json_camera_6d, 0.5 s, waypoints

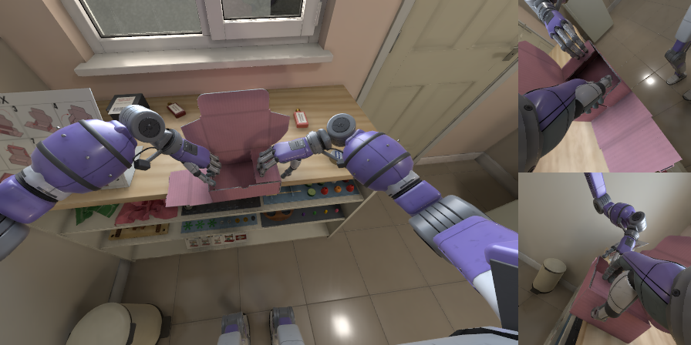R 43 4 567, -40 58 71, -90 -13 -41, 61, tips 15 8 124, 21 83 125, 5 84 125, -13 83 121. L -194 8 576, -25 50 83, -96 -1 -29, 0, tips 65 -95 79, 23 -81 105, 5 -83 111, -13 -78 106. Base. Head -6 54. Camera 1391, 0 -59 -81
{"right": {"position": [0.043, 0.004, 0.567], "rotation": [0.149, 0.802, -0.578, -0.903, -0.128, -0.410], "gripper": 0.061, "thumb": [0.015, 0.008, 0.124], "index": [0.021, 0.083, 0.125], "middle": [0.005, 0.084, 0.125], "ring": [-0.013, 0.083, 0.121]}, "left": {"position": [-0.194, 0.008, 0.576], "rotation": [0.131, 0.867, -0.481, -0.958, -0.013, -0.285], "gripper": 0.000, "thumb": [0.065, -0.095, 0.079], "index": [0.023, -0.081, 0.105], "middle": [0.005, -0.083, 0.111], "ring": [-0.013, -0.078, 0.106]}, "base": [0.000, 0.000, 0.000], "head": [-0.105, 0.945]}

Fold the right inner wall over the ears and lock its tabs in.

{"right": {"position": [0.043, 0.009, 0.579], "rotation": [0.177, 0.794, -0.581, -0.950, -0.015, -0.311], "gripper": 0.057, "thumb": [0.015, 0.011, 0.124], "index": [0.021, 0.084, 0.125], "middle": [0.004, 0.082, 0.126], "ring": [-0.013, 0.083, 0.121]}, "left": {"position": [-0.200, 0.021, 0.590], "rotation": [0.134, 0.853, -0.505, -0.944, -0.045, -0.327], "gripper": 0.000, "thumb": [0.064, -0.096, 0.079], "index": [0.027, -0.087, 0.108], "middle": [0.003, -0.089, 0.113], "ring": [-0.015, -0.080, 0.109]}, "base": [0.000, 0.000, 0.000], "head": [-0.104, 0.945]}
